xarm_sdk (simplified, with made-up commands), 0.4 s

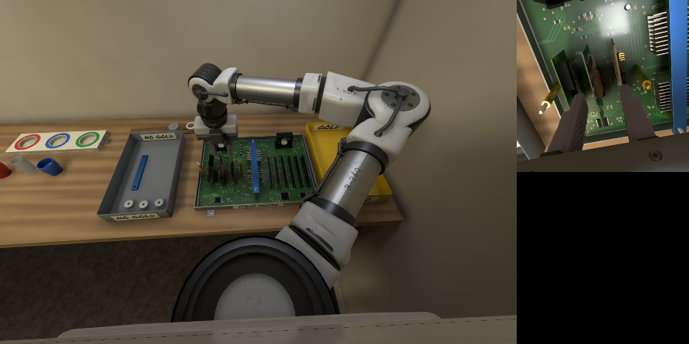R 662 94 943, 0 0 -100, 3 -100 0, 34. Base. Head -2 54. Camera 243 -3 1411, 58 -2 -81, -4 -100 0
arm.set_servo_cartesian([662.0, 93.9, 942.7, -179.8, 0.0, 1.6])
arm.set_gripper_position(261)
base.move(0.0, 0.0, 0.0)
head.move(-2.3, 54.5)

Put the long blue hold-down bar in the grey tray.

arm.set_servo_cartesian([657.5, 2.2, 927.9, -180.3, 0.0, 1.1])
